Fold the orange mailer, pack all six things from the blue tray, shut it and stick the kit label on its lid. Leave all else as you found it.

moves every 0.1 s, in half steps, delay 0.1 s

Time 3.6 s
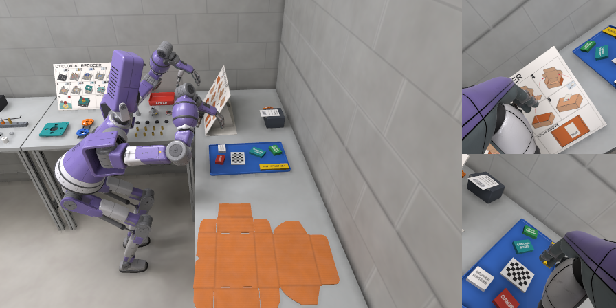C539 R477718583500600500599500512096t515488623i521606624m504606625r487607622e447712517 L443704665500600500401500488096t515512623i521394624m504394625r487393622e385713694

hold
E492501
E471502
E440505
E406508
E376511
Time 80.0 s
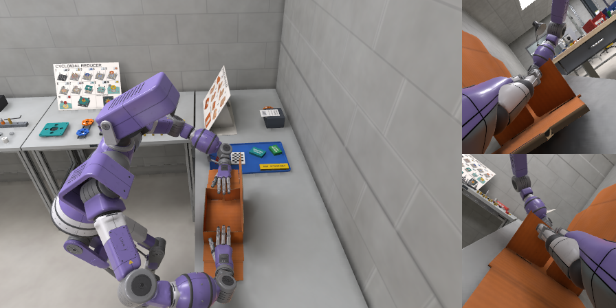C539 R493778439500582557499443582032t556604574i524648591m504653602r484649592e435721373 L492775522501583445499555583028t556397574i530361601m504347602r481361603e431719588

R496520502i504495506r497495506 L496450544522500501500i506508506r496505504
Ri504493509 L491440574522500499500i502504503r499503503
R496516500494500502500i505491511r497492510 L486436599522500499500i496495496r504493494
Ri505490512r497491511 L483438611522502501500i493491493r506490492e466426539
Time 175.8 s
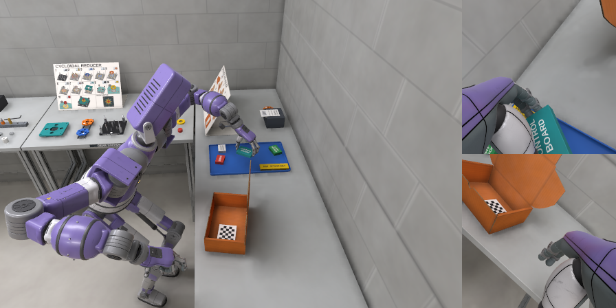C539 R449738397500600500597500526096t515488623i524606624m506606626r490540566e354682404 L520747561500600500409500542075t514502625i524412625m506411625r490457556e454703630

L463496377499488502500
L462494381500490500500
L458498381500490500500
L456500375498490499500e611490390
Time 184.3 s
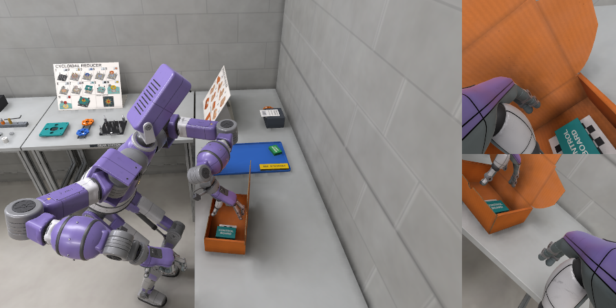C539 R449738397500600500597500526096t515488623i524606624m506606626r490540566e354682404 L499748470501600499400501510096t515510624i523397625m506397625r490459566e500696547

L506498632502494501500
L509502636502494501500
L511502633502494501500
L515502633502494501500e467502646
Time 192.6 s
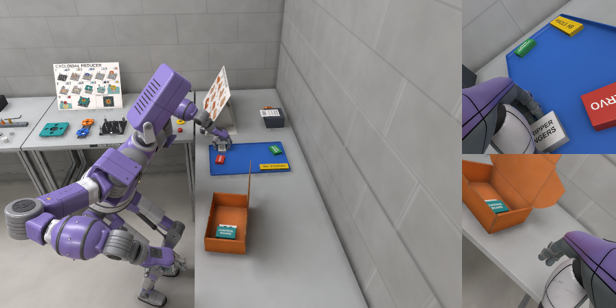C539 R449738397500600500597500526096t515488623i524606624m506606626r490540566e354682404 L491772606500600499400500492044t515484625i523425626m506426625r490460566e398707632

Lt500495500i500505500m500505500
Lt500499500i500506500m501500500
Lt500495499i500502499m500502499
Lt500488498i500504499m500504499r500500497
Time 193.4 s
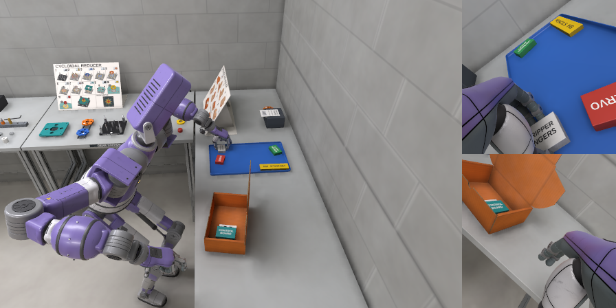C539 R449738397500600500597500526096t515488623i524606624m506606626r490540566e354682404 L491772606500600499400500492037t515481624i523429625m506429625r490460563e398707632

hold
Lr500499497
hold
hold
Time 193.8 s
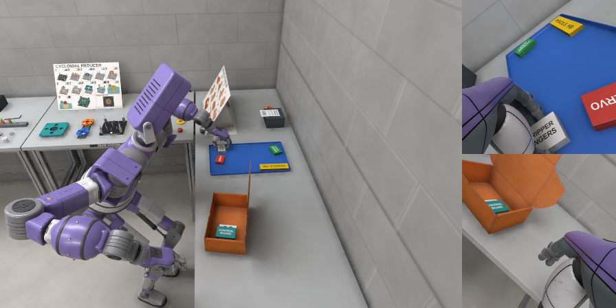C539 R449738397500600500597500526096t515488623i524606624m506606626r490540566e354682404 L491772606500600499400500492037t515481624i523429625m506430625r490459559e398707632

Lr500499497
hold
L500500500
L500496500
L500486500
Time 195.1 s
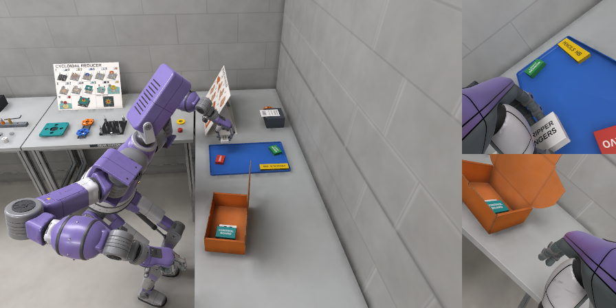C539 R449738397500600500597500526096t515488623i524606624m506606626r490540566e354682404 L499750599500600499400500493037t515481624i523429625m506430625r490458556e412704635

L578488407500504500500
L570492400501504498500
L561494387501504498500
L547494376500504500500
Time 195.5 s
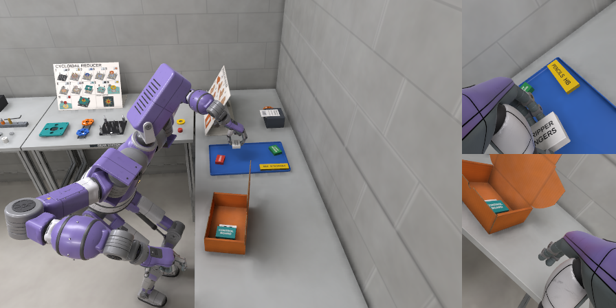C539 R449738397500600500597500526096t515488623i524606624m506606626r490540566e354682404 L514748580500600500400500496037t515481624i523429625m506430625r490458556e442703634

L526496376500506500500
L503496368
L481496369499506497500e613494430
L464496370e607492424
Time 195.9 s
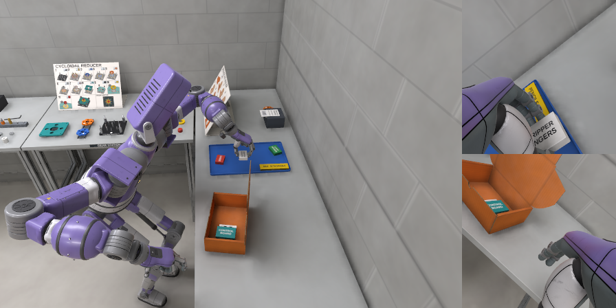C539 R449738397500600500597500526096t515488623i524606624m506606626r490540566e354681404 L518747554500600500400500499037t515481624i523429625m506430625r490458556e468702622

L454496376500504500500e603492411
L451498384499504502500e594494403
L454498388500506500500e585492390
L458502384e580490376
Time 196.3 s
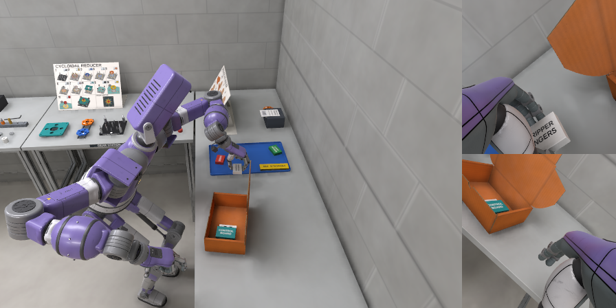C539 R449738397500600500597500526096t515488623i524606624m506606626r490540566e354682404 L509746528500600499400500502037t515481624i523429625m506430625r490458556e488701602

L467502377500504500500e570494362
L475502368499506502500e557494357
L482502365499506502500e539476355
L488500366500506500500e522470359
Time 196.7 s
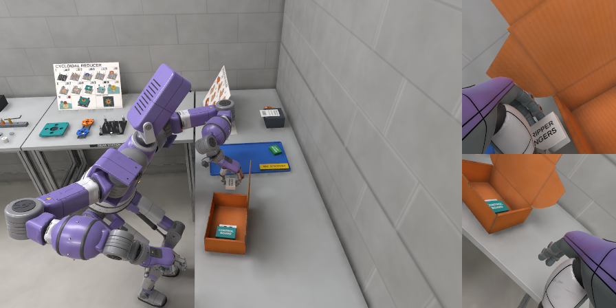C539 R449738397500600500597500526096t515488623i524606624m506606626r490540566e354682404 L503747502500600500400500505037t515481624i523429625m506430625r490458556e500698573

L489500367e510486364
L489500372498504499500e498496372
L490500377498506499500t500482497r500499499e489498383
L492500390e484504399
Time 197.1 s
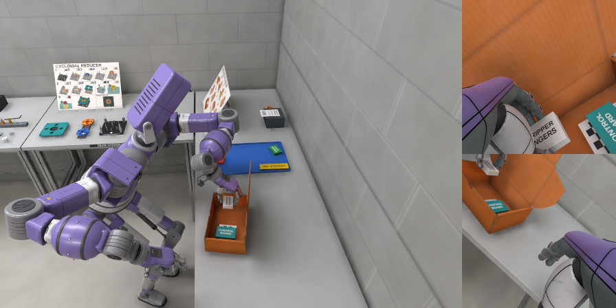C539 R449738397500600500597500526096t515488623i524606624m506606626r490540566e354681403 L500747475500600500400500508037t515481624i523429625m506430625r490458556e500695546

L493502404497504501500e480506413
L496500441
L499500478
hold
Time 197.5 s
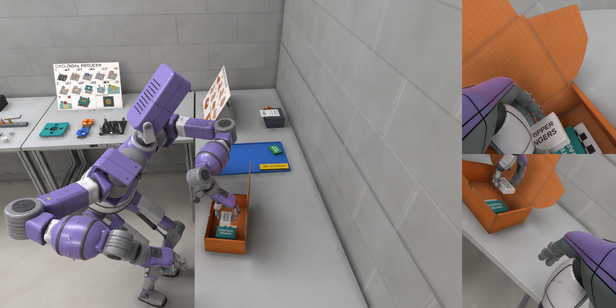C539 R449738397500600500597500526096t515488623i524606624m506606626r490540566e354682404 L499747459500600500401500510037t514482625i523430625m506430625r490457555e497696534

hold
hold
hold
Lt502481496m500508498
hold
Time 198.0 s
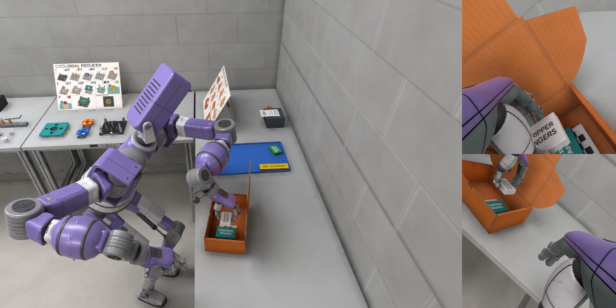C539 R449738397500600500597500526096t515488623i524606624m506606626r490540566e354682404 L499747459500600499401500511037t514482625i523430625m506430625r490457555e497696534

hold
hold
hold
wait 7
L501520498
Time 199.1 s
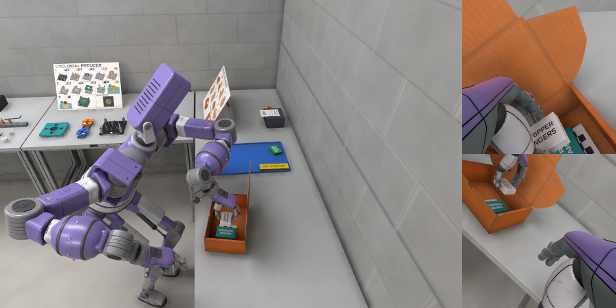C539 R449738397500600500597500526096t515488623i524606624m506606626r490540566e354682404 L499747459500600499401500511037t515482624i524430625m506430625r490457555e497696534

L501542498
L500556500
L500556500
L500552500
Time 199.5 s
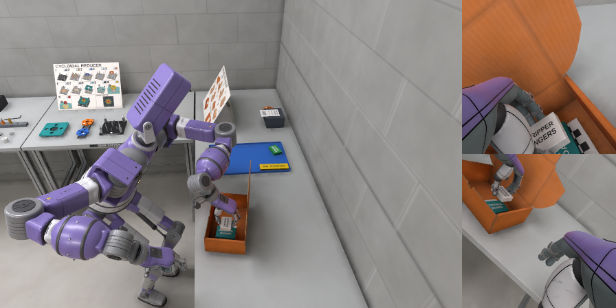C539 R449738397500600500597500526096t515488623i524606624m506606626r490540566e354682404 L499757459500600499401500510037t515482624i524430625m506430625r490457555e497702534

L500546500e499518497
L500534500
L500522500
L500512500
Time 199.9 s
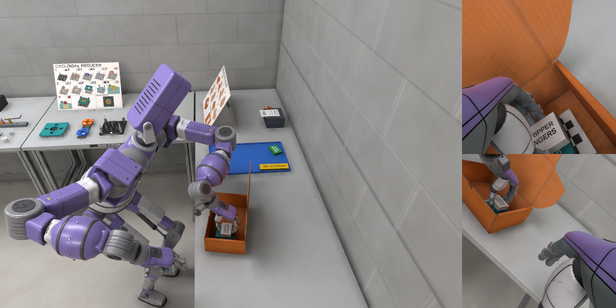C539 R449738397500600500597500526096t515488623i524606624m506606626r490540566e354682404 L499765459500600499401500511037t515482624i524430625m506430625r490457555e497706533

Lt503481496m500509497
L500500500
hold
hold
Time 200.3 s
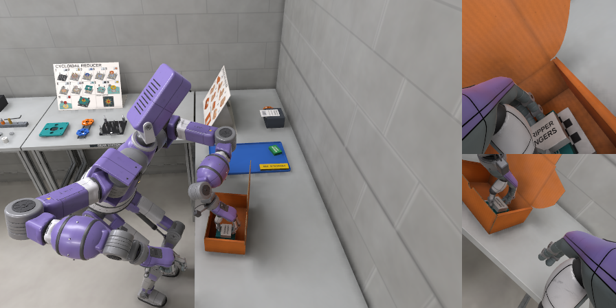C539 R449738397500600500597500526096t515488623i524606624m506606626r490540566e354682404 L499765459500600499401500511038t516482625i523429626m507430625r490457555e497706533

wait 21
Lt500490499i499506499m500505499
Lt500499500i500501500m500501500
Lt500501500i500499500m500499500
Lt500501500i500498500m500498500
Lt500501500i500497500m500497500
Lt500502500i500497500m500497500
Lt500507500i500491500m500491500r500501503
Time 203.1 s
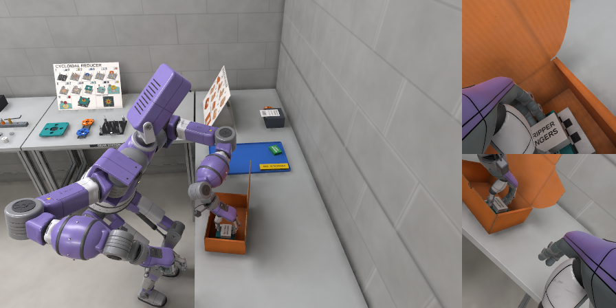C539 R449738397500600500597500526096t515488623i524606624m506606626r490540566e354682404 L499765459500600499401500511043t516484625i524426626m507427626r490457555e497706533

Lt500511500i500487500m500487500r500501505
Lt500515500i500483500m500483500r500501505
Lt500516500i500483500m500482500r500501505
Lt500513499i500486499m500485499r500501505
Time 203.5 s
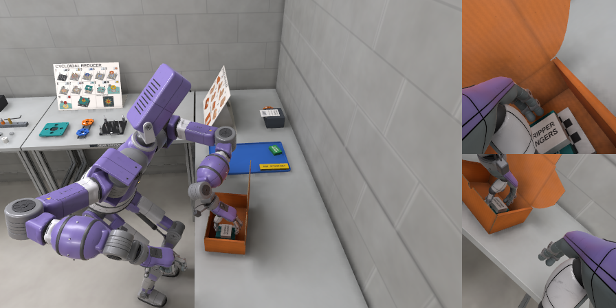C539 R449738397500600500597500526096t515488623i524606624m506606626r490540566e354682404 L499765459500600499401500511077t516500625i524408626m507409626r490458561e497706533

Lr500501505
Lr500501503
Lr500501502
L500490500
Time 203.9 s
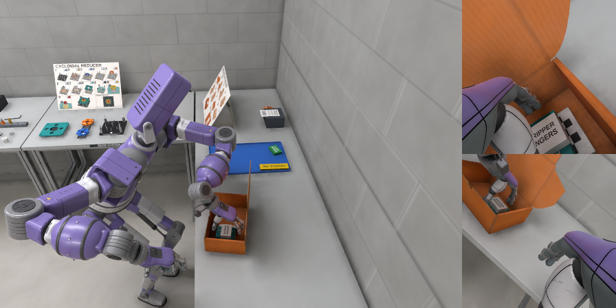C539 R449738397500600500597500526096t515488623i524606624m506606626r490540566e354682404 L499765459500600499401500511092t516507624i524400625m507400625r490460566e497706533

L500470500
L500450504
L500436512503502499500
L501434529503506499500
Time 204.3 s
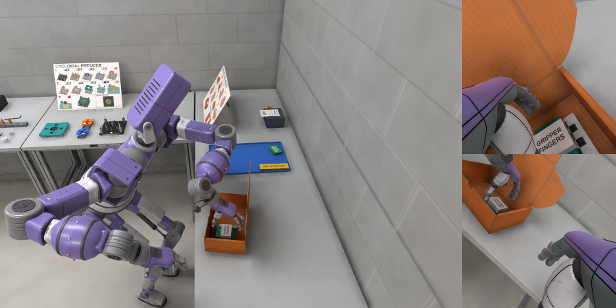C539 R449738397500600500597500526096t515488623i524606624m506606626r490540566e354682404 L499756460500600500401500511092t516507624i524400625m507399625r490460566e498702535

L503442553504510498500e512458554
L504460582505516496500e514462581
L503478603508520495500
L505492615508522495500
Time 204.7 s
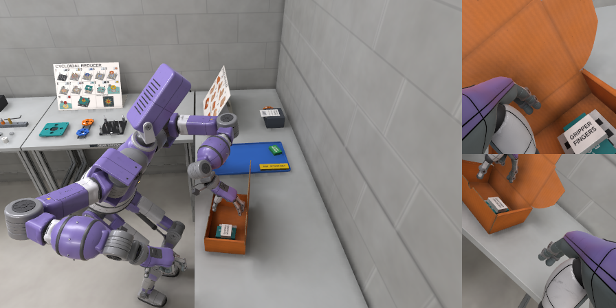C539 R449739397500600500597500526096t515488623i524606624m506606626r490540566e354682404 L500747476503600503402503522092t516507624i524400625m507399625r490460566e500695551

L508498617508522495500
L512502622508524495500e485496641
L522502626510524495500e470496650
L529500623510524495500e453500651
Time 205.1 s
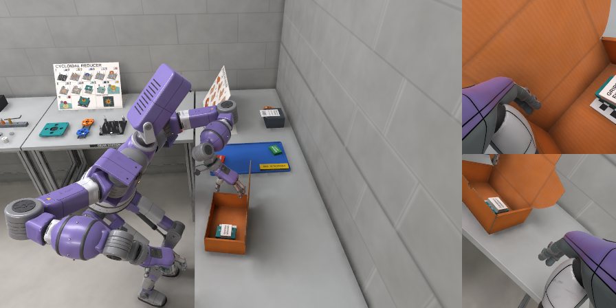C539 R449738397500600500597500526096t515488623i524606624m506606626r490540566e354682404 L503747501508599507408505538092t516507624i524400625m507399625r490460566e498694579

L537498621509524494500e435506653
L542500616508524495500e419512645
L548502613508524495500e408518629
L557506614509524494500e400522615
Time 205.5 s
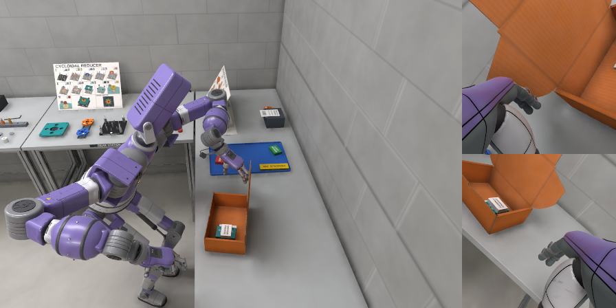C539 R449738397500600500597500526096t515488623i524606624m506606626r490540566e354682404 L511747525514598511416506554092t516507624i524400625m507400625r490460566e482697610

L561508607509522494500e408524587
L566510603509522494500e419518568
L570512601509524494500
L571510599509524494500
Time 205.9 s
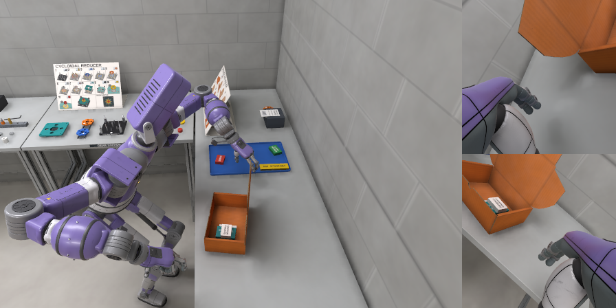C539 R449738397500600500597500526096t515488623i524606624m506606626r490540566e354682404 L525749547520597513426506567092t516507624i524400625m507400625r490460566e464700625

L575512604509526494500
L577512608509526494500
L575512604509526494500
L573512600509524494500
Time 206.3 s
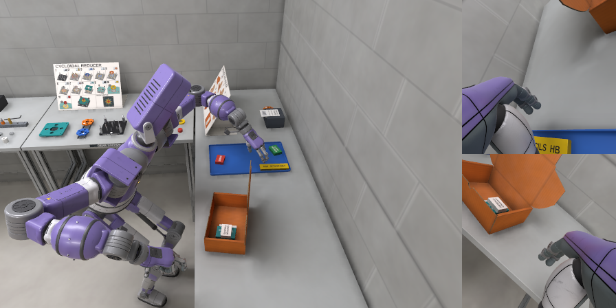C539 R449738397500600500597500526096t515488623i524606624m506606626r490540566e354682404 L540751568526595514440505580092t516507624i524400625m507399625r490460566e457703628

L577512605510526492500
L575512604510526492500
L574510601510524492500
L569510594509524494500e542496477
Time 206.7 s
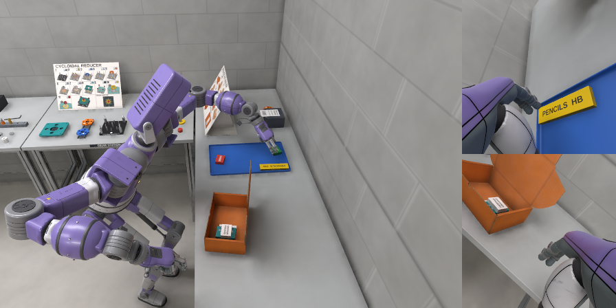C539 R449738397500600500597500526096t515488623i524606624m506606626r490540566e354682404 L556754590534593514455502589092t516507624i524400625m507399625r490460566e461703626

L560510583506520494500e545496471
L544504562506514494500
L522504532
hold
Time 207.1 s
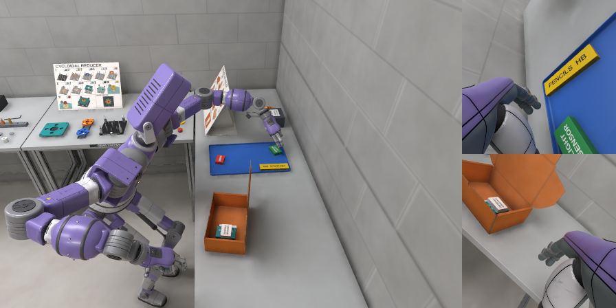C539 R449738397500600500597500526096t515488623i524606624m506606626r490540566e354682404 L565755602538592513465501594092t516507624i524400625m507399625r490460566e469703621

hold
hold
hold
hold
hold
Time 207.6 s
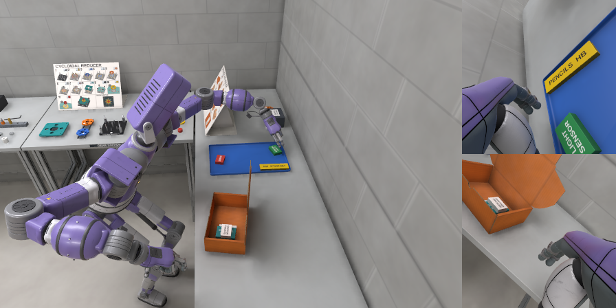C539 R449738397500600500597500526096t515488623i524606624m506606626r490540566e354682404 L565755602538591514465500594092t516507624i524400625m507399625r490460566e469703621

hold
hold
hold
hold
hold
hold
L500500500500502500500
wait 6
L500516500500498500500
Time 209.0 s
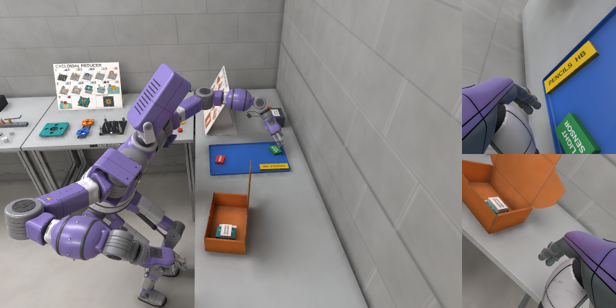C539 R449738397500600500597500526096t515488623i524606624m506606626r490540566e354682404 L565755602538591514465500594092t516507624i524400625m507399625r490460566e469703621

L500532500500496500500
L498544499500496500500
L499546497500496500500
L499550497500496500500
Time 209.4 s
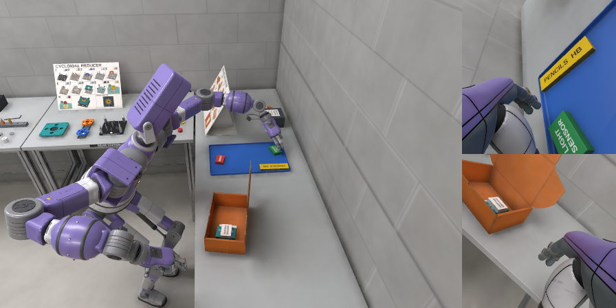C539 R449738397500600500597500526096t515488623i524606624m506606626r490540566e354682404 L565762602538591515463500593092t516507624i524400625m507399625r490460566e469705621

L501546498
L500538500500498500500
L500524500
L500512500
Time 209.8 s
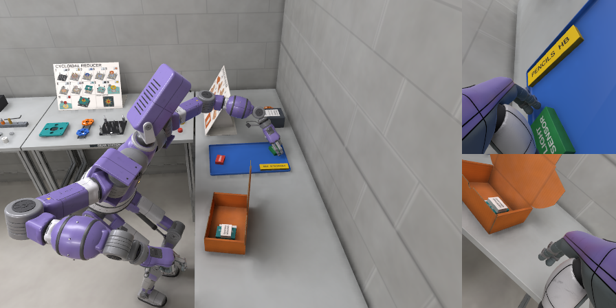C539 R449738397500600500597500526096t515488623i524606624m506606626r490540566e354682404 L565770602537592515461500592092t516507624i524400625m507399625r490460566e470708621

hold
hold
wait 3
L500498500
hold
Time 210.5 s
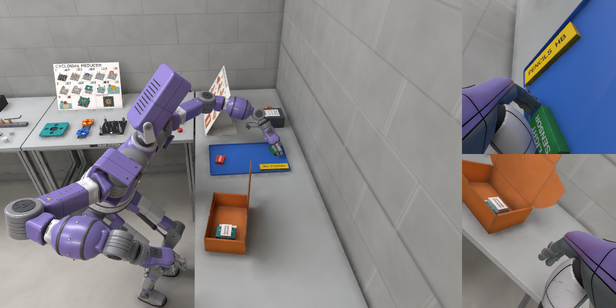C539 R449738397500600500597500526096t515488623i524606624m506606626r490540566e354682404 L565771602537591516461500592092t516507624i524400625m507399625r490460566e470708620

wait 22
Lt499493500i500507500m500506500
hold
Li500506500m500506500
Lt500494500i500506500m500506500
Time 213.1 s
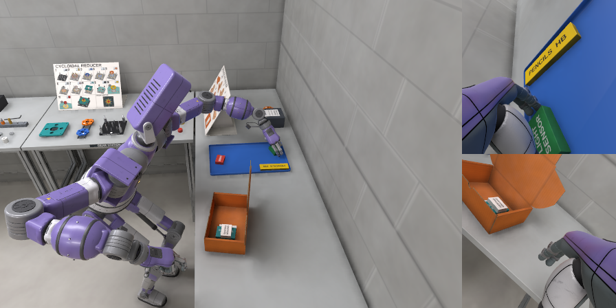C539 R449738397500600500597500526096t515488623i524606624m506606626r490540566e354682404 L565771602537591516461500592080t515501624i524407625m507405625r490460566e470708620

Lt500493500i500507500m500506500
Lt500493500m500506500
Lt500494500i500506500m500505500
Lt500499500i500501500m500505500
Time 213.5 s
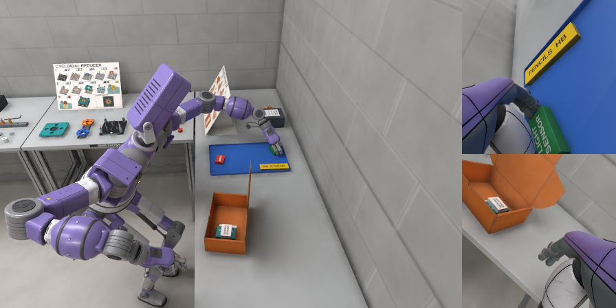C539 R449738397500600500597500526096t515488623i524606624m506606626r490540566e354682404 L565771602537591516461500592068t515495624i524412625m507411625r490460566e470708620

Lt500499500i500501500m500500501
Lt500491500i500504500m500502500r500500499
Lt501484500i500507501m500505500r500500497
Lt501479499i499510500m500508499
Lt501481499m499509499r500500497
Lt501481499i499511500r500500497
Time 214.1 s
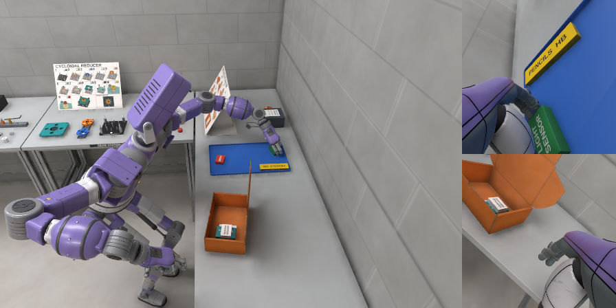C539 R449738397500600500597500526096t515488623i524606624m506606626r490540566e354682404 L565771602537591515461500592065t515493624i524413625m506413625r490460563e470708621

hold
Lm500509499r500500497
hold
Lr500499497
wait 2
Lr500499498
L500496500
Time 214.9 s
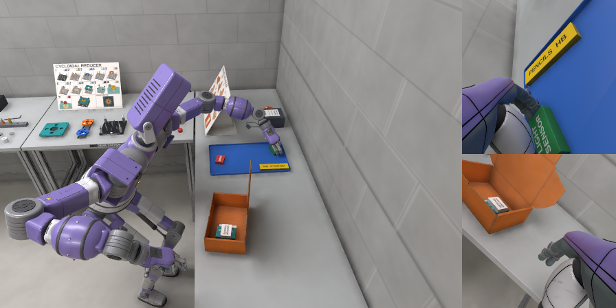C539 R449738397500600500597500526096t515488623i524606624m506606626r490540566e354682404 L565771602537591515461500592065t515493624i524413626m506413625r490459557e470708620

L500486500
L500472500r500498499
L498452499
L497434498
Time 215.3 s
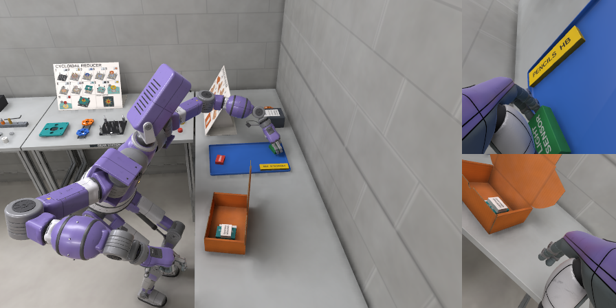C539 R449738397500600500597500526096t515488623i524606624m506606626r490540566e354682404 L565766602537591516461500592065t515493624i524414626m506413625r490457556e469706621

L491426488500502500500
L478430470500504500500e479476515
L460442446500508500500e471480520
L441464424500510500500e462490524
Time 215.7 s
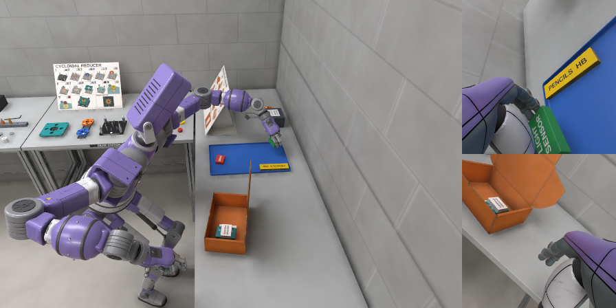C539 R449738397500600500597500526096t515488623i524606624m506606626r490540566e354682404 L561751596538591515464500593065t515493624i524414626m506413625r490456555e464702624

L428484407499512502500e463498522
L424492398499514502500
L422494394500514500500
L420496393500514500500
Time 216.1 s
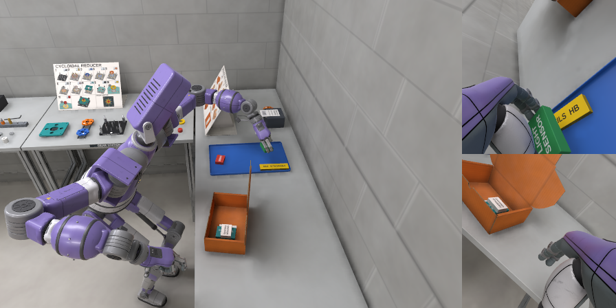C539 R449738397500600500597500526096t515488623i524606624m506606626r490540566e354682404 L545749575539591512473500596065t515493624i524414626m506413625r490456555e458702628

L420498393499514502500
L418498392499516502500
L420496393497514501500
L420496393497514501500
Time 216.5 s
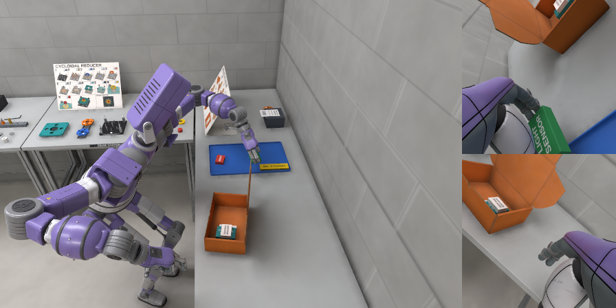C539 R449738397500600500597500526096t515488623i524606624m506606626r490540566e354682404 L529748553540591508482500598065t515493624i524414626m506413625r490456555e458702628

Re500502500 L418496389499514502500e536488480
L420496393499514502500e547484472
L426496390500514500500e563480458
L439498385500516500500
